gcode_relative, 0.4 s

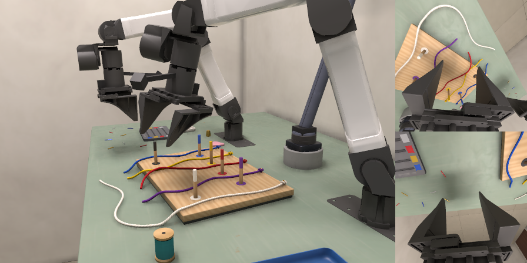R 398 -297 917, -2 2 -100, -1 100 2, 75. L 406 51 940, 21 -11 -97, 50 -84 20, 75. Camera 543 700 1112, -32 -91 -25, -94 34 -3

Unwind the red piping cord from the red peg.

T1 G91 G1 X0.0 Y0.1 Z0.0
T2 G91 G1 X-7.4 Y20.8 Z-0.5 A2.1 B2.9 C1.8 S75.0
